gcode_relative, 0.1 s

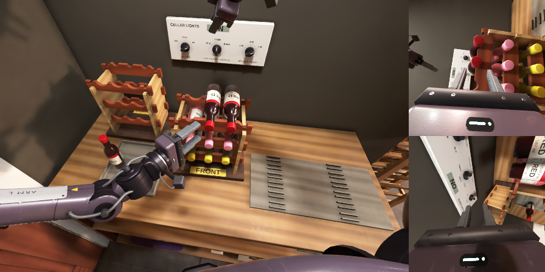R 700 -167 521, 62 17 -77, -77 32 -55, 26. L 488 -67 311, 59 -81 -3, -5 0 -100, 48. Base. Head -12 50. Camera 131 -16 728, 62 -13 -77, -21 -98 0

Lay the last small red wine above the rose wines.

T1 G91 G1 X0.3 Y0.0 Z-0.2
T2 G91 G1 X6.3 Y14.9 Z-4.0 A0.4 B3.8 C0.9 S47.5
